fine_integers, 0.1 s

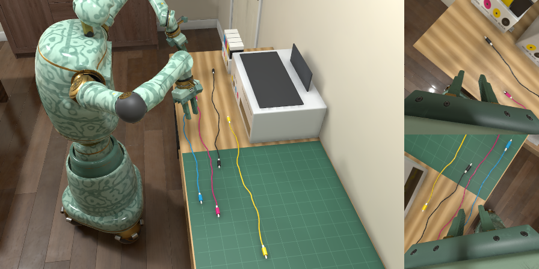R 467 -296 1019, 14 -20 -97, -74 -67 3, 31. L 493 203 988, 33 16 -93, 45 -89 1, 34. Base. Camera 339 -1358 1935, 11 71 -69, 99 -16 0
46652,-29639,101860,27447,-12024,3240,3061,49288,20314,98775,-29293,-7072,-5555,3396,0,0,0

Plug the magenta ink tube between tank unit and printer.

47716,-35488,99786,25728,-14205,3654,3061,50447,17219,96792,-28426,-8471,-6345,3396,-9,-11,-3
